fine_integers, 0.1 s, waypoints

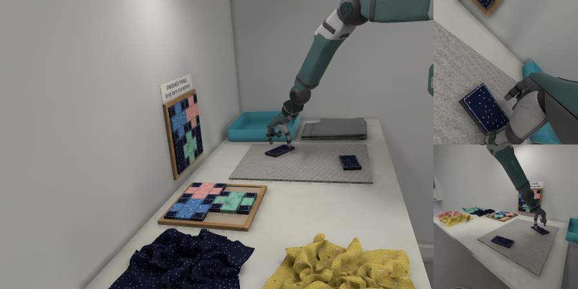R 437 -571 47, -12 -13 -98, 72 -69 0, 46, tips 15 5 125, 15 88 126, 6 44 74. Base. Camera 685 837 518, 0 -95 -30, -99 3 -10
43713,-57123,4720,28158,12033,-2515,4563,1516,526,12472,1509,8815,12569,619,4362,7436,0,0,0

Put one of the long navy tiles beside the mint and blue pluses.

43921,-56914,3607,28111,12010,-2549,4521,1529,489,12471,1513,8835,12568,621,4364,7447,0,-1,-12
